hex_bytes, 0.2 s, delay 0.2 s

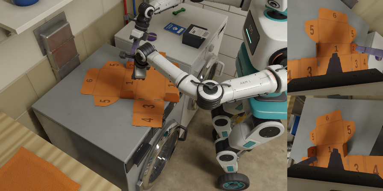R -76 857 998, -31 91 -29, 31 38 87, 0. L -59 865 875, -23 90 38, -1 -39 92, 0. Base. Camera 962, -1 75 66, 100 1 0

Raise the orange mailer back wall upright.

8DA7F28157CC898BE0FFC5E28AF85E7B48036C8FFF800800800
